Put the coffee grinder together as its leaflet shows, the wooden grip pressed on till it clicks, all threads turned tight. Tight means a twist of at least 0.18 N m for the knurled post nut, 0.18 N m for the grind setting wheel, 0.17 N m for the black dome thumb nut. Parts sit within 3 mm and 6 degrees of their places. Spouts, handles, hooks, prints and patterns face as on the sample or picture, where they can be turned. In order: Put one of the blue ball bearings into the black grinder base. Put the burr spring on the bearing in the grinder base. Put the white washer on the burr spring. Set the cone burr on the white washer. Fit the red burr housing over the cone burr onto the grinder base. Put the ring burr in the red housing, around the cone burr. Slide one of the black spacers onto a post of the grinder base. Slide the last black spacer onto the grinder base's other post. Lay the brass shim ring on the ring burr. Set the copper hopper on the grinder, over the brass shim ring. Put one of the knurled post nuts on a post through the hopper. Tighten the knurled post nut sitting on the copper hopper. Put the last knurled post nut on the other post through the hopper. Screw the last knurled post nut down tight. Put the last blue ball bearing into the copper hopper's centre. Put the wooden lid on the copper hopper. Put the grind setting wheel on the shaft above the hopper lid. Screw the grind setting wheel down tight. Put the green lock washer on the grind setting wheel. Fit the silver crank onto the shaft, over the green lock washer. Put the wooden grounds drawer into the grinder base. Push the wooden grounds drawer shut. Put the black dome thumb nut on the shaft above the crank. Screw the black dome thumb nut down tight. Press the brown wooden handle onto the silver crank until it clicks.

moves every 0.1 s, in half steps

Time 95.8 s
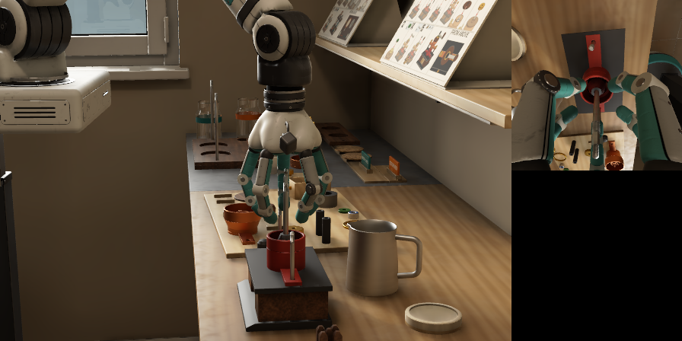C513 R510583549501600501441500581059t500463646i535489646m522531647r479531646l465489646e446460600

R499412501t500503500i496501499m497496499r502497500l504501499
R498422504t500508498i489503497m493490497r506491497l511503497
R501442513t500501500i499500500m500499500r500499500l501500500
R503462527i503499501
R507480553501496501500t500497501
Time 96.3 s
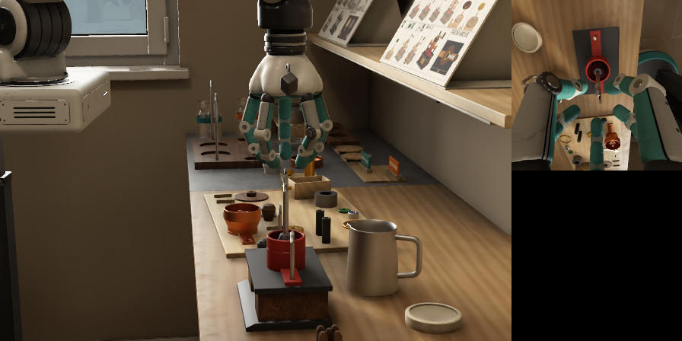C513 R511565551501600500441500581051t500466646i531490646m520527646r480527646l468490646e440453606

R514490579500490500500
R517498600500486500500
R521504613500482500500
R520508619500478500500
R522512620501476499500
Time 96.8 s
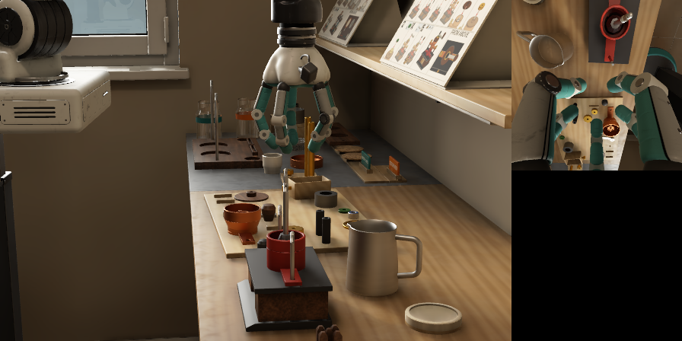C513 R516565579500600500430500571054t500465647i534489646m521528646r479528646l467489646e440448618

R520514619501476499500
R520516619500474500500
R520518619500472500500
R520520616501470499500
R520520616503470500500
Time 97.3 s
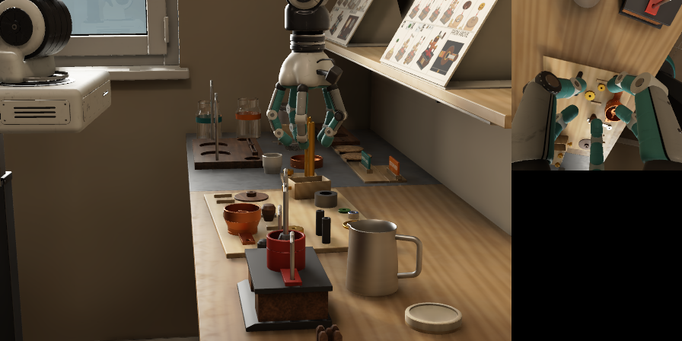C513 R523570612500600500414500550054t500465647i534489646m521528646r479528646l467489646e443447630

R520522616503470500500
R520526616501470499500
R521528613501472499500
R521530613501472499500
R521530613501472499500
